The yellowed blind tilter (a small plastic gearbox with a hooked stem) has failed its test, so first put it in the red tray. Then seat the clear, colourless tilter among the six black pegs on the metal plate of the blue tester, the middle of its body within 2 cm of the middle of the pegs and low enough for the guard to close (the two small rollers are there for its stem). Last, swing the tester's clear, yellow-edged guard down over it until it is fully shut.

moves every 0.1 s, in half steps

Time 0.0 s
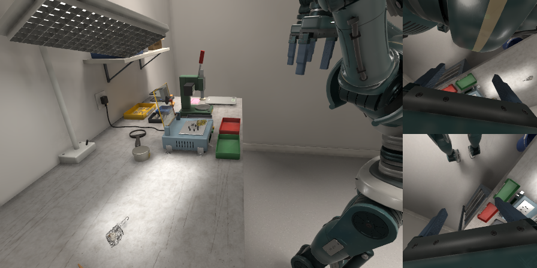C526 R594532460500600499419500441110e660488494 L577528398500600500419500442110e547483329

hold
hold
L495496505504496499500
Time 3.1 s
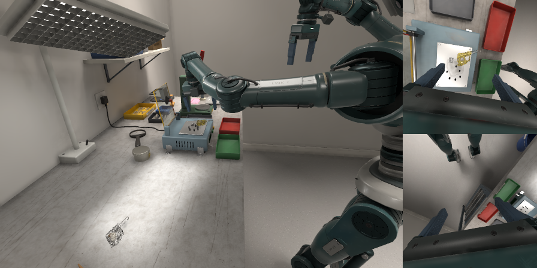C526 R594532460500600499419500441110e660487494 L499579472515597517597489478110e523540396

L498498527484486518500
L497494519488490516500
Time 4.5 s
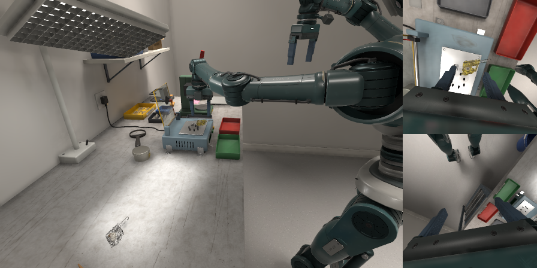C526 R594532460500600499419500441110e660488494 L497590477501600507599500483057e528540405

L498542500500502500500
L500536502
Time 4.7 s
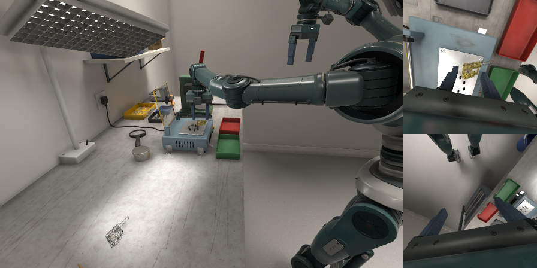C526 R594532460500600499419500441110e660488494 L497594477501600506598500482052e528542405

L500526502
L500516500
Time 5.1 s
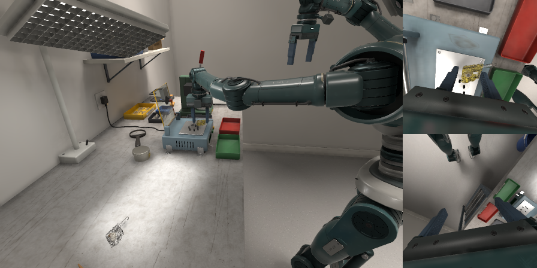C526 R594532460500600499419500441110e660488494 L497597477501600507598500483052e528544406

hold
hold
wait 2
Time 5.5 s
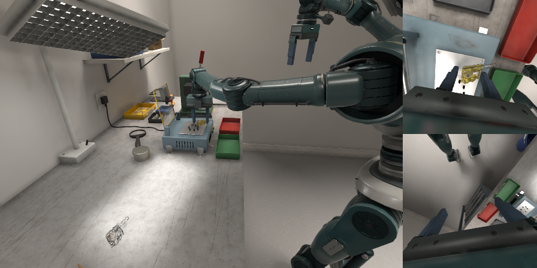C526 R594532460500600499419500441110e660488494 L497597477501600507598500483052e528544406

L500500500500500500497
hold
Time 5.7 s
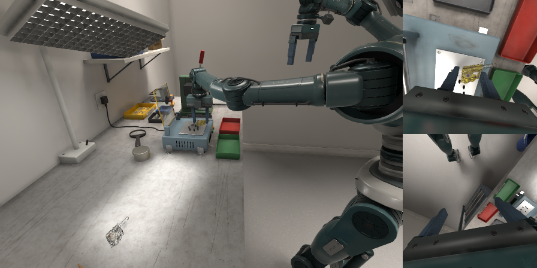C526 R594532460500600499419500441110e660488494 L497597477501600507598500483049e528544406

L500500500500500500497
hold
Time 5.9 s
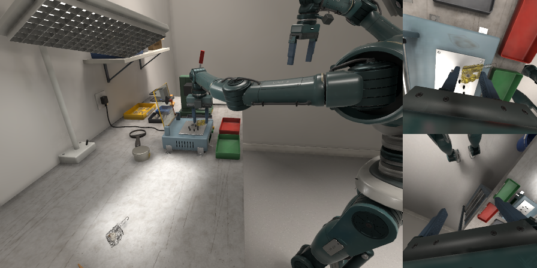C526 R594532460500600499419500441110e660488494 L497597477501600507598500483046e528544406

L500500500500500500497
hold
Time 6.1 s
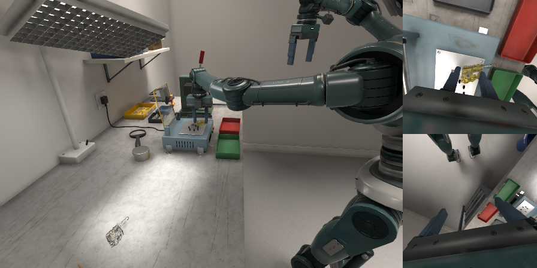C526 R594532460500600499419500441110e660488494 L497597477501600507598500483043e528544406

L500500500500500500497
hold
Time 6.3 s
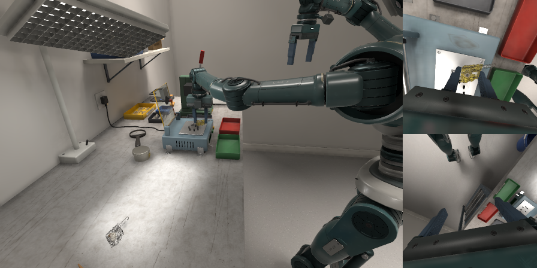C526 R594532460500600499419500441110e660488494 L497597477501600507598500483040e528544406

L500500500500500500497
hold
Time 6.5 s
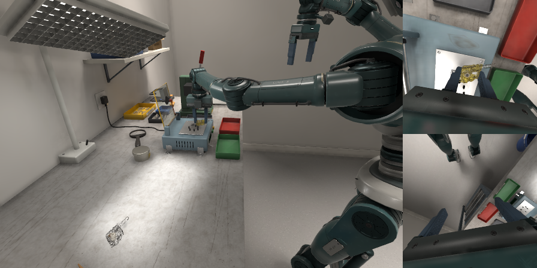C526 R594532460500600499419500441110e660488494 L497597477501600507598500483038e528544406

L500500500500500500497
hold
L500500500500500500497
hold
L500500500500500500497
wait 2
L500490500
L502480502
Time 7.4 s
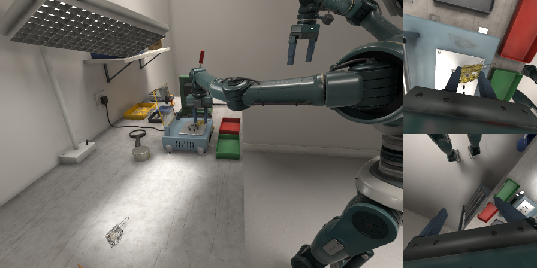C526 R594532460500600499419500441110e660488494 L497597477501600506598500482038e528544406

L513472508500492500500
L527472518500482500500
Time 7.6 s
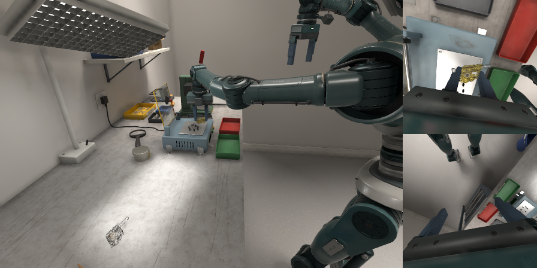C526 R594532460500600499419500441110e660488494 L498594478501600507599500485038e528543406

L550480535500468500500
L570494549500456500500
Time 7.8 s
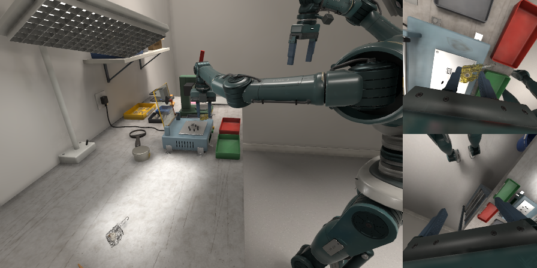C526 R594532460500600499419500441110e660488494 L503591481500600507600500496038e529542408

L581508557498450502500
L585518558498446502500
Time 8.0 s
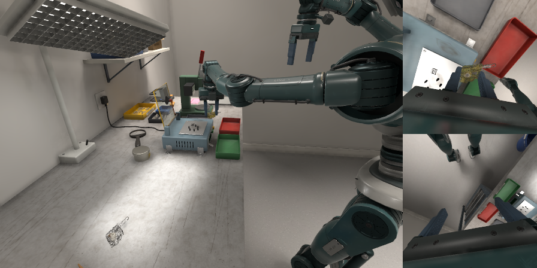C526 R594532460500600499419500441110e660488494 L512592488499600506599500515038e532543412

L583524555500446500500
L576532552500448500500
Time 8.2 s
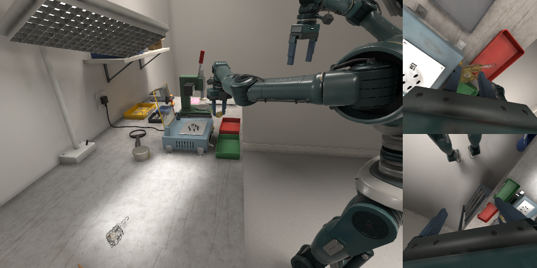C526 R594532460500600499419500441110e660488494 L522595494498600506594500535038e537544417

L565538545500452502500
L554542537502458502500
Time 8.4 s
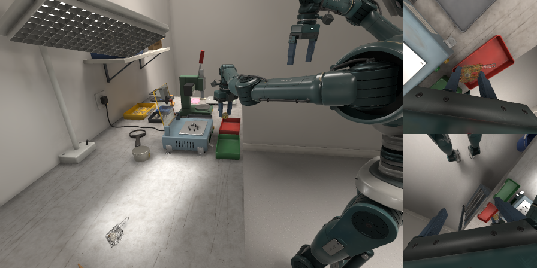C526 R594532460500600499419500441110e660488494 L529599499496600505586500551038e541546422

L536532523502470500500
L518522512500484500500
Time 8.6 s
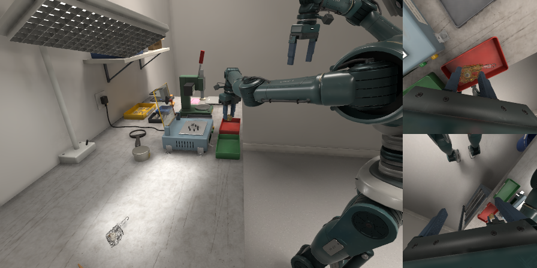C526 R594532460500600499419500441110e660488494 L533602502496600505579500561038e545548424

L507512507500492500500
L503504504
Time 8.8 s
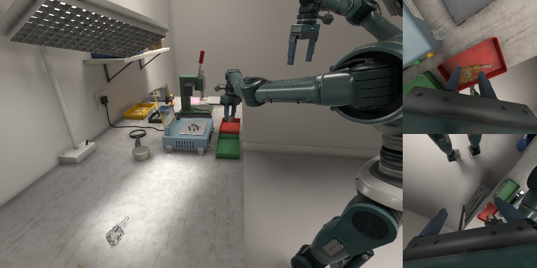C526 R594532460500600499419500441110e660488494 L534604503496600505577500564038e546548425

L502500502
hold
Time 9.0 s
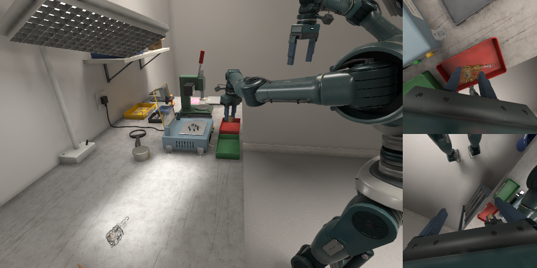C526 R594532460500600499419500441110e660488494 L535604503496600505577500564038e546548425

hold
hold
L500506500
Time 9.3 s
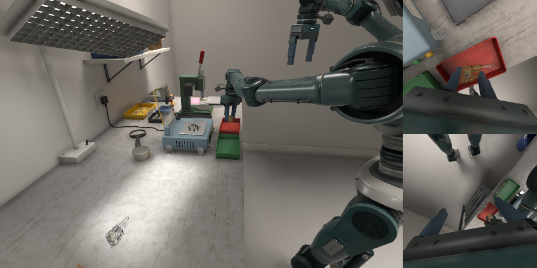C526 R594532460500600499419500441110e660488494 L535604503496600505577500564038e546548425

L502514500
L504524499
